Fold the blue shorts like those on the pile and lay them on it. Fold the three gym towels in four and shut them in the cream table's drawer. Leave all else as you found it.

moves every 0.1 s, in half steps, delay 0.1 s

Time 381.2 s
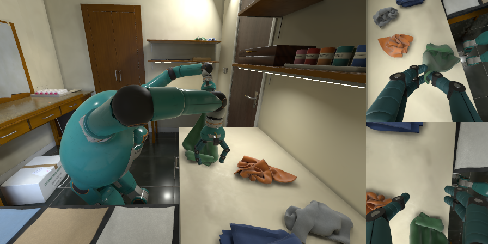C521 R529591389501600500400501498069t500456645i512543647m488542647e473525340 L542562489507587451405520523000t500507647i512493648m488495647e482525564

L501470508498496494500
L498472506498496494500
L498472506495498492500
L500470506495498492500e485492507
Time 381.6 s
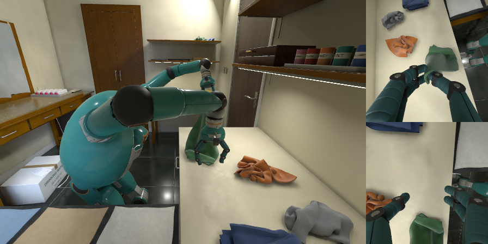C521 R529591389500600500400500498069t500456645i512543647m488542647e473525340 L542556490511586449405524520000t500507647i512493648m488495647e480524566

L501470508498496494500
L498470506498496494500
L498472506498496494500
L500474506498496494500
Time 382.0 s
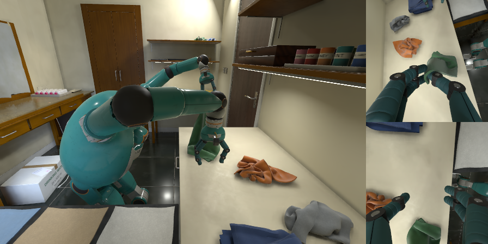C521 R529591389501600500400501498069t500456645i512543647m488542647e473525340 L542549491518583447406530516000t500507647i512493648m488495647e477523567

L500482504498498496500
hold
L500500500
hold
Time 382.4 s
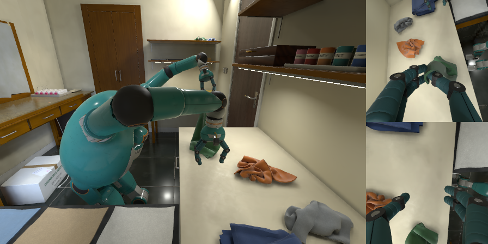C521 R529591389500600500400500498069t500456645i512543647m488542647e473525340 L542546492520582446407533515000t500507647i512493648m488495647e476523568

hold
hold
hold
hold
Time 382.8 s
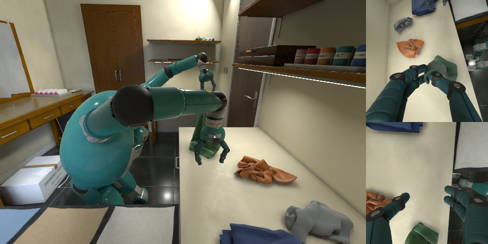C521 R529591389500600500400500498069t500456645i512543647m488542647e473525340 L542546492520582446407532515000t500507647i512493648m488495647e476523568

hold
hold
hold
hold
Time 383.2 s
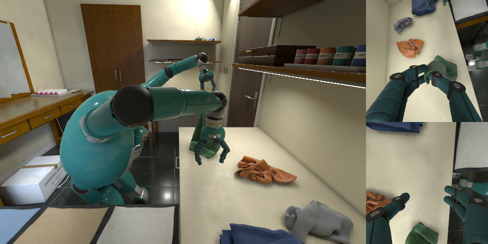C521 R529591389500600500400501498069t500456645i512543647m488542647e473525340 L542546492520582446407532515000t500507647i512493648m488495647e476523568

hold
hold
hold
hold
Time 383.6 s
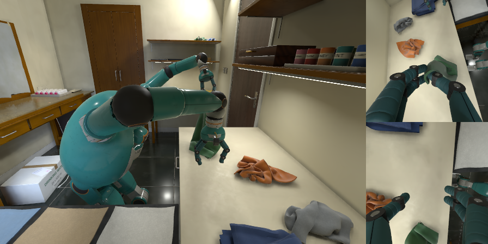C521 R529591389500600500400501498069t500456645i512543647m488542647e473525340 L542546492520582446407532515000t500507647i512493648m488495647e476523568

hold
hold
hold
hold
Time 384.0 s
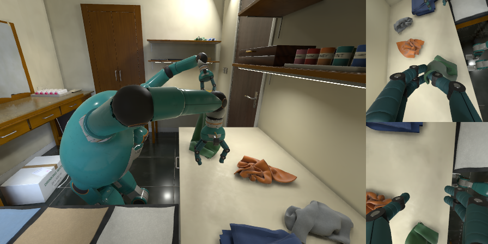C521 R529591389500600500400501498069t500456645i512543647m488542647e473525340 L542546492520582446407532515000t500507647i512493648m488495647e476523568

hold
hold
hold
hold
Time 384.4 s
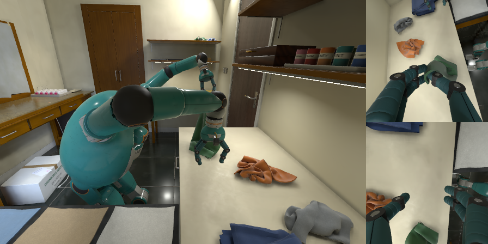C521 R529591389500600500400501498069t500456645i512543647m488542647e473525340 L542546492520582446407532515000t500507647i512493648m488495647e476523568

hold
hold
hold
L498486498507500493500
L496472494515500489500
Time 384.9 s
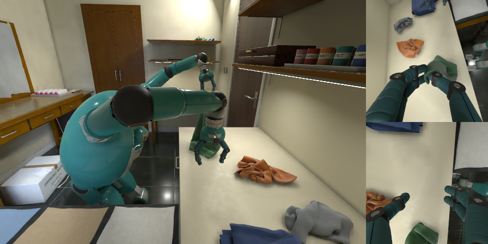C521 R529591389500600500400501498069t500456645i512543647m488542647e473525340 L542546492520582446407532515000t500507647i512493648m488495647e476523568

L495464492519498488500
L495466492519498488500
L496466494519500488500
L496468494519500488500
